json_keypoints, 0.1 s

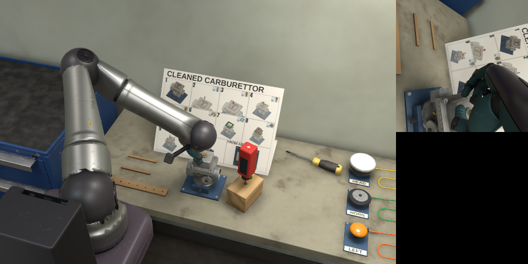R 493 -90 141, 22 -18 -96, 67 74 2, 6, tips 18 32 106, 18 62 108, 6 43 74, -10 40 66, -22 39 59. Base. Camera -445 -399 1097, 72 23 -65, 30 -95 0
{"arm": {"points": [466.3, -68.2, 256.0, 484.5, -99.2, 140.8, 501.9, -80.0, 141.3], "thumb": [17.8, 31.8, 106.2], "index": [17.8, 62.0, 108.2], "middle": [5.8, 43.3, 74.5], "ring": [-9.9, 40.0, 65.9], "little": [-21.9, 39.3, 59.0]}, "base": [0.0, 0.0, 0.000]}

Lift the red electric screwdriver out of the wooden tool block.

{"arm": {"points": [475.5, -88.8, 280.0, 484.5, -118.6, 163.4, 505.1, -102.9, 163.8], "thumb": [17.8, 31.7, 106.3], "index": [17.7, 61.7, 108.1], "middle": [6.2, 43.4, 74.4], "ring": [-9.9, 40.1, 66.0], "little": [-20.8, 39.4, 60.0]}, "base": [0.1, 0.0, -0.001]}
